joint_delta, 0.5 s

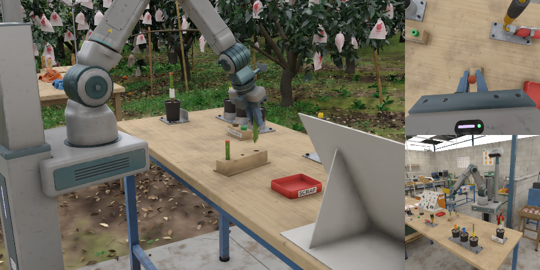R joints 3 30 -37 122 -108 -33 -100, 503 -226 132, 42 2 -91, 7 -100 1, 15. Torso joints 546. Base. Camera -485 -1195 480, 60 75 -27, 78 -63 -2

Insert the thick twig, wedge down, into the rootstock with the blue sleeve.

R300497438457410543798497 B500500500
